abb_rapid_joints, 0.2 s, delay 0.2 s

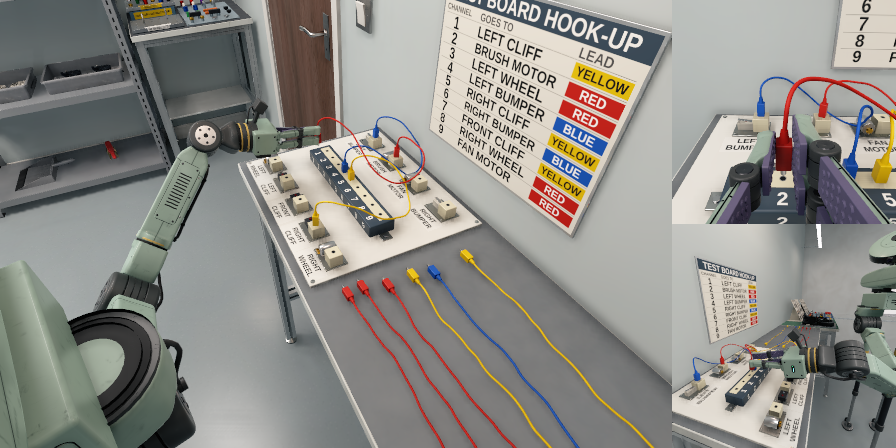R joints -86 61 49 85 81 57 39, 784 410 120, 94 -27 -20, -27 -96 1, 12. Torso joints 585. Base. Camera 292 -301 593, 46 59 -66, 77 -64 -4
MoveAbsJ [-86.5,60.9,49.5,85.2,80.7,57.4,39.5], vmax, fine, tool0;
g_MoveTo 11.8;
Set_torso [584.9];
Set_base [0.0,0.0,0.0];

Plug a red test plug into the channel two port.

MoveAbsJ [-82.8,59.4,51.0,82.0,82.3,54.3,42.0], vmax, fine, tool0;
g_MoveTo 0.0;
